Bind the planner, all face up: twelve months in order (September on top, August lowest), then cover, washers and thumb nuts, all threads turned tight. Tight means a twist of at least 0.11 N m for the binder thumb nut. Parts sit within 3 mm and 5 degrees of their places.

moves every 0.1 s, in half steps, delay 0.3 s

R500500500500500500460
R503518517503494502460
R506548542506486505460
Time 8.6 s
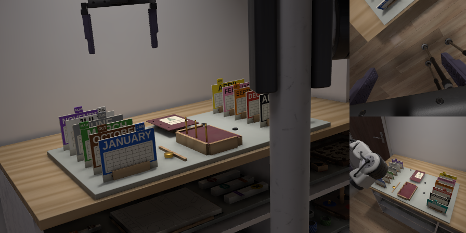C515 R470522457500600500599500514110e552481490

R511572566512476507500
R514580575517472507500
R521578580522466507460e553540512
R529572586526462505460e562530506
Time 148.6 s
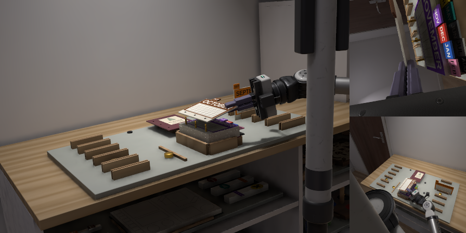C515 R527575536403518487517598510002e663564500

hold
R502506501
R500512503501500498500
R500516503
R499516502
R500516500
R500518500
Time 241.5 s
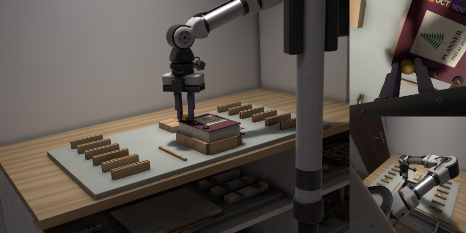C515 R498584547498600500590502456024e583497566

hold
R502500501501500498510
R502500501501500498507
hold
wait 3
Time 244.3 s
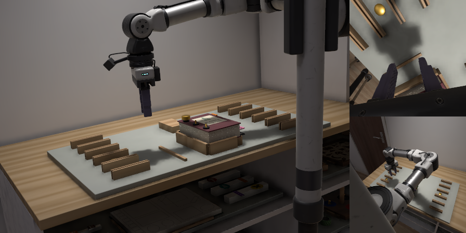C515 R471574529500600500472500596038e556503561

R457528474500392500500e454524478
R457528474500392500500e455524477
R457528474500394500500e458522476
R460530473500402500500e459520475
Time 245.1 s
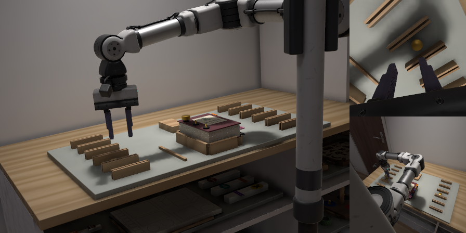C515 R454585517501600500402500482038e537513552

R494506495
hold
R500500500500500500500
R500500500
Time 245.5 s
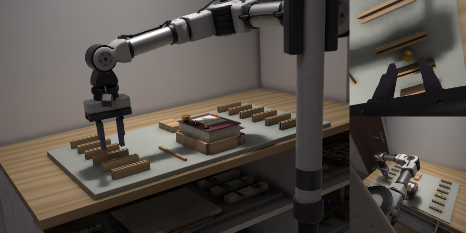C515 R449590514500600500408500461038e531516548

hold
hold
hold
R500514500
R501530498501500498500
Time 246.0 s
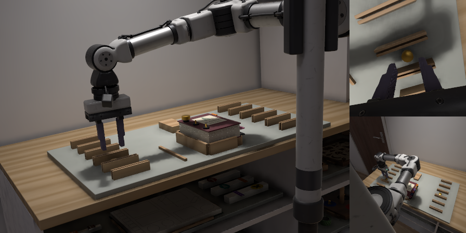C515 R449590514500600500408500460038e531516548

R502544497500500497500
R501546498
R503540500e496516495
R500528500
R500514500
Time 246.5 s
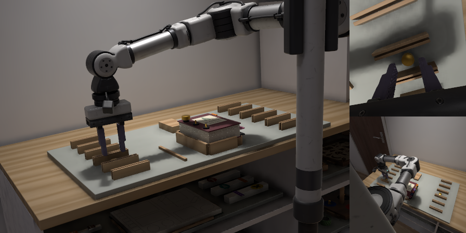C515 R449595514501600500408501461038e531519547

hold
hold
hold
R500500500500500500462
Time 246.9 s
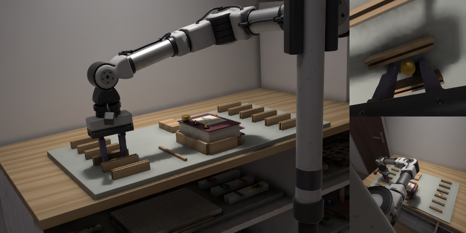C515 R449601514501600500408501461038e530522546

hold
hold
hold
hold
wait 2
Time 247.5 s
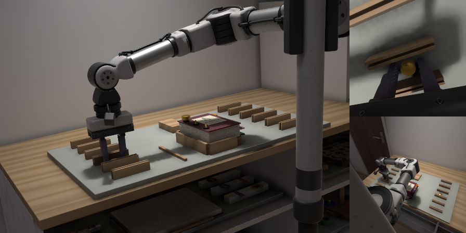C515 R449601514501600500408501461027e530522546

hold
R500478500
R502452501500498500500
R509430504500488500500
R521424508500478500500e521456518
R535428513500468500500e535452526
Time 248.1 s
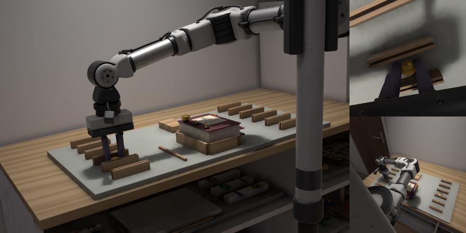C515 R449599514501600500408501461024e530522547

R546436519500462500500
R555448523498460499500
R563456526498460499500
R569466528500460500500e567476534
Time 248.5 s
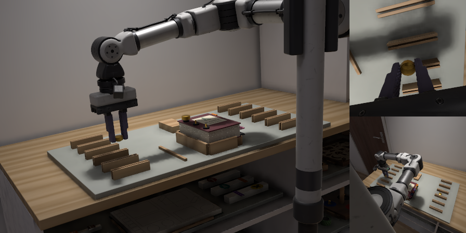C515 R454584516500600500416500445024e535513550

R571472528500460500500e572478533
R573476529500460500500e575482530
R575484530500460500500e579490528
R576488531500458500500e581492525
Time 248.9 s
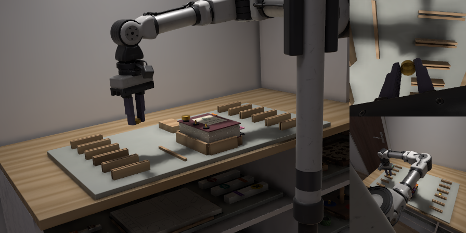C515 R467576521500600501435500424024e547508558

R576492529500458500500e583496522
R576494529500460500500e581496518
R576498529498462499500e582498513
R573502529498464499500e580498509
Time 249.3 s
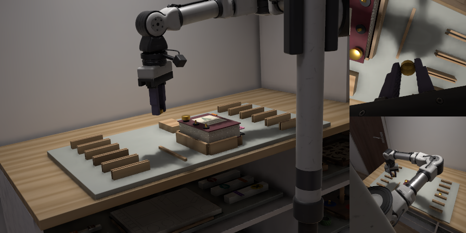C515 R483572528499600501460500408024e563505563

R568506525500468500500
R556508522501478498500
R543508516501488498500
R523506509
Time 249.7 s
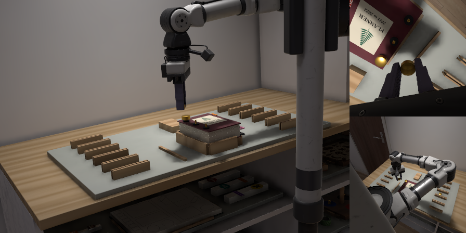C515 R498572534498600500485500401024e580505567

hold
hold
hold
hold
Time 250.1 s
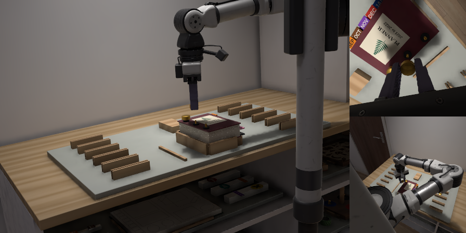C515 R505574536499600501493501400024e590506567

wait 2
R502516501
R503532500499500502500
R503536500
R502530501
R500522500e497504500
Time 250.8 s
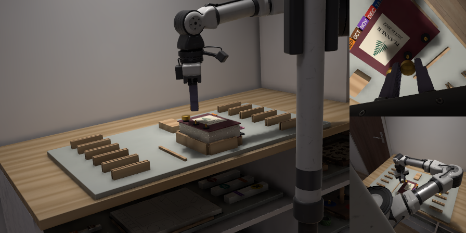C515 R505576536499600501493501400024e590506567

R500518500
R500516500
R500514500
hold
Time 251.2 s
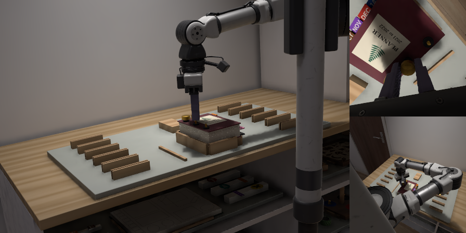C515 R505581536498600500493500400024e590510567

R500504500
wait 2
R500504500500546500500
R500504500500592500500e500506500
R500504500499618502500
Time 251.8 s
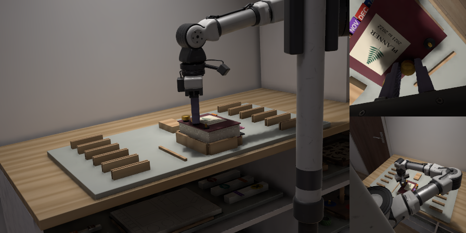C515 R505583537498600500493500400024e590511567

R500504500499620502500e500508500
R500504500497622500500
R499504502497622500500e500510500
R499504502497620500500
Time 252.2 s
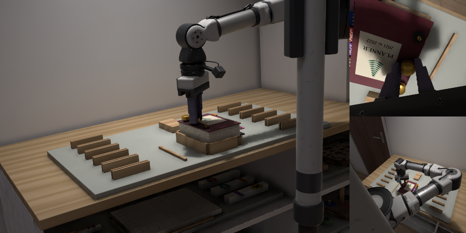C515 R505583536498600501446500416024e590512567

R500504503497620500500e502508501
R500504503499620502500
R500504503499620502500e503508500
R502504501499620502500
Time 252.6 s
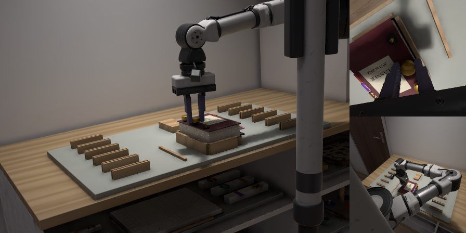C515 R505583536498600501401498484024e590514567

R502504501497620500500e503512500
R502504501497620500500
R502504501497620500500e503512500
R502504501497620500500
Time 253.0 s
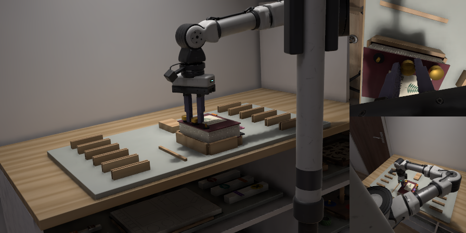C515 R505583536498600501422498562024e590515567

R503504500497620500500e501512498
R503504500497620500500
R503504500497620500500e503512500
R503504500496620499500
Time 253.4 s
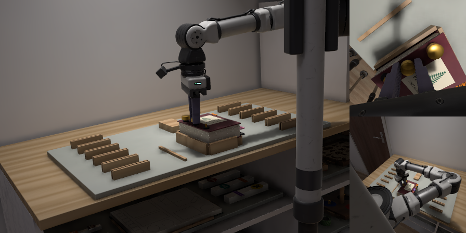C515 R504583537497600501494499600024e590518567

R503504500496620499500
R503504500497620500500e504518498
R501502498496620502500
R501502498496620502500e502518497
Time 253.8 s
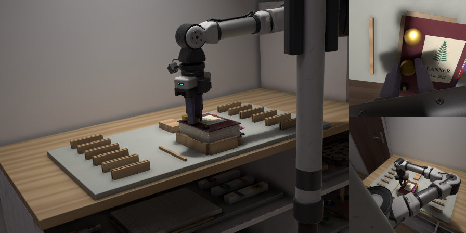C515 R505583537498600501570501572024e590520567

R501502498499616502500
R501502498499600502500e502514497
R501502498499576502510
R500502497499544502507
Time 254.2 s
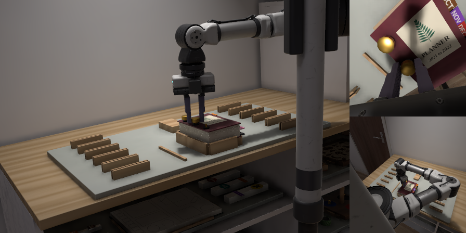C515 R505583537498600500600502496024e591524567

hold
hold
R500500500500492500500
R500500500500454500500
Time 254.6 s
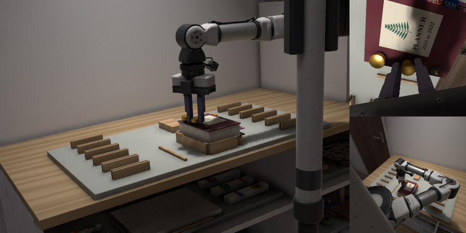C515 R505584537498600501583502445031e591527566

R500500500500410500500e499484502
R500500500501386498500
R500500500503380500500e499476502
R500500500503380500500
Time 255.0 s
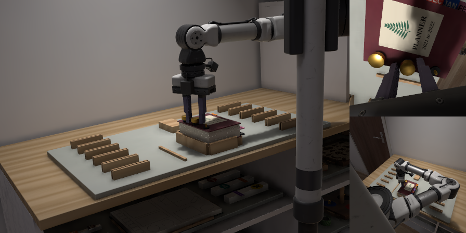C515 R505584537498600501588502453031e591527566

R500500500503380500500
R500500500501382498500e499484502
R500500500501382498500
R500500500501380498500e499480502
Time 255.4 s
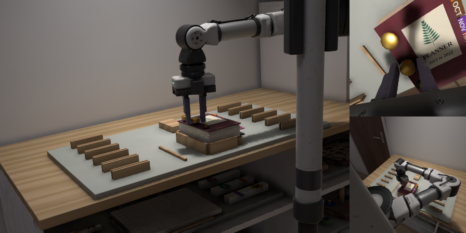C515 R505584537498600501595502533031e591523567

R500500500501380498500
R502500501503380500500
R500500500502382501500e500484500
R500500500500380500500
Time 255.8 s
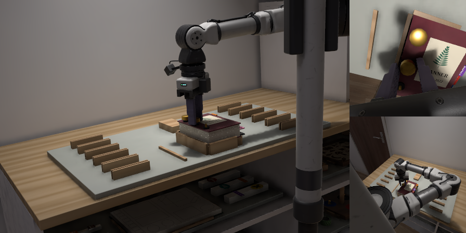C515 R505584537498600501540500592031e590520567

R499498502501380498500
R500500500503380500500e498488499
R500500500503382500500
R500500500503382500500
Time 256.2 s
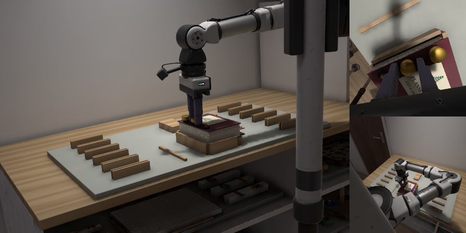C515 R505584537498600500459499591031e590517567

R500500500501380498500e497490500
R500500500501380498500
R500500500503380500500e500488500
R500500500502380501500
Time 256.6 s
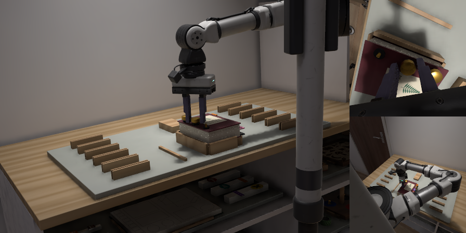C515 R505584537498600501405498531031e590515567

R500500500501380498500e499490502
R500498500501382498500
R500500500503384500500e496488499
R500502500502402501500
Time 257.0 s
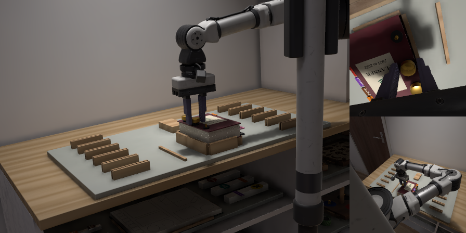C515 R505584537498600501414499450031e590513567

R502500501500424500500
R500500500500458500500
R500500500500484500500
hold
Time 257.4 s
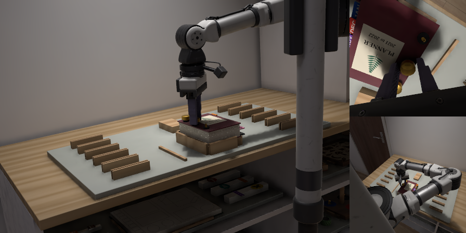C515 R505584537498600501474500403031e589511567

R500500500500500500469
hold
hold
hold
hold
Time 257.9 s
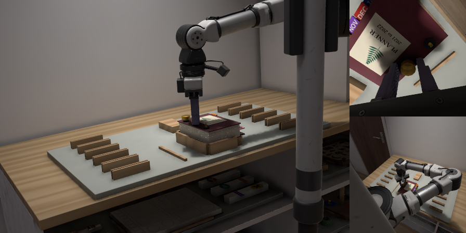C515 R505584537498600500493500400031e590511567

hold
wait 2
R502500501500546500500e500496500
R502500501498594499500
R500500500497618500500e500504500
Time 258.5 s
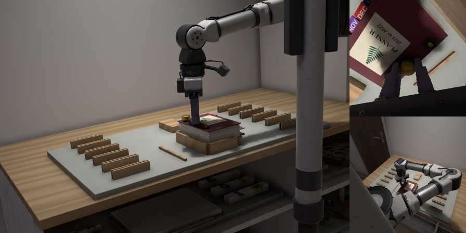C515 R505584537498600501493500400024e589511567

R500500500497620500500
R500500500499620502500e504508501
R500500500499620502500e504508501
R502500501499618502500
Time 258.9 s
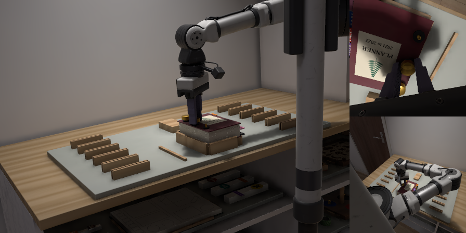C515 R505584537498600501445500416024e589512567

R502500501497618500500e504508501
R502500501496620502500
R502500501499620502500e503508500
R502500501499620502500
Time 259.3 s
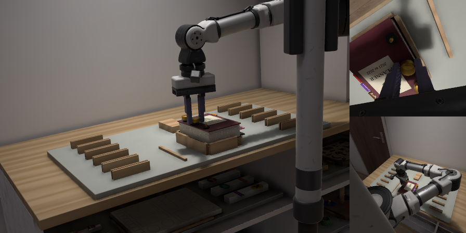C515 R505584537498600501401498484024e589513567

R502500501499620502500e501508498
R502500501499620502500
R502500501498620499500e500508500
R502500501497620500500
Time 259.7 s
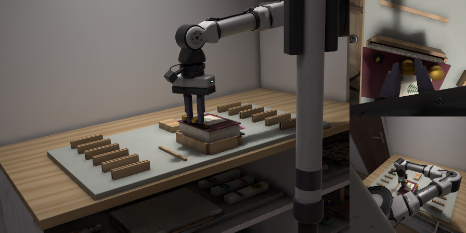C515 R505584537498600500422498562024e590516567

R502500501497620500500e503508500
R503500500497620500500
R503500500497620500500
R501500498497618500500e504516498
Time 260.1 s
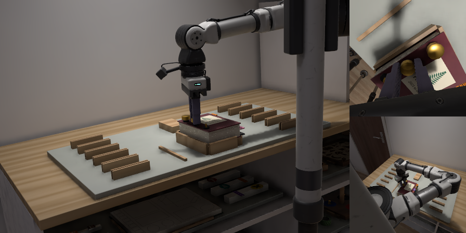C515 R505584537498600501494499600024e590518567

R501500498497618500500
R501500498497620500500e503512500
R501500498496620502500
R501500498498620503500
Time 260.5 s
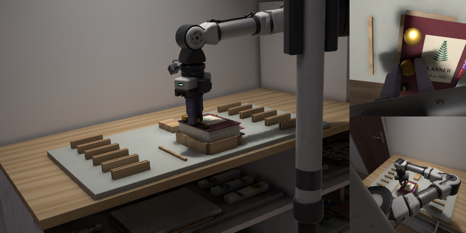C515 R505584537498600501570501571024e590521567

R501500498498616503500e505518496
R501500498499598502500
R501500498499576502510
R501500498499544502507
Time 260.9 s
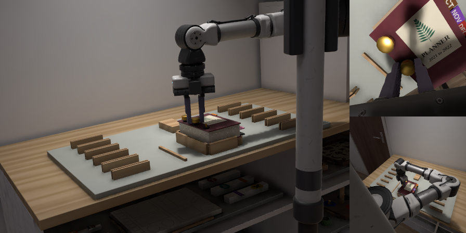C515 R505584537499600501600501496024e590524567

hold
hold
R498498499500492500500
R499500502500452500500e499488502
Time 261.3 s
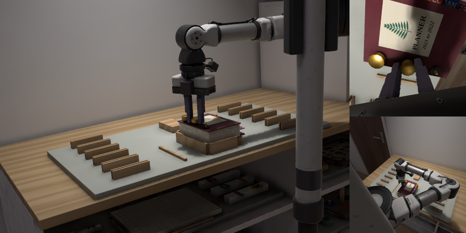C515 R505584537498600501583502444024e591527566

R499500502501410498500
R500500500503386500500e499478502
R500500500503382500500
R500500500503380500500e499482502
